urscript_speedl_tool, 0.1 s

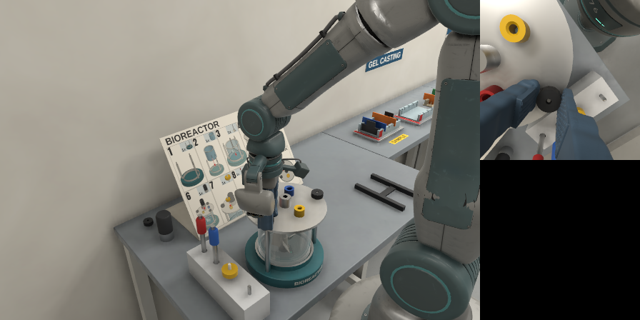R 35 513 624, 0 100 0, -29 0 -96, 26. Base. Camera 698, -2 49 87, 100 4 0

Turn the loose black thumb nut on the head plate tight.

speedl(in_tool([-0.034, -0.007, 0.000, 0.00, 0.01, 2.22]), a=5)
rq_move(254)
set_base([0.000, 0.000, 0.00])
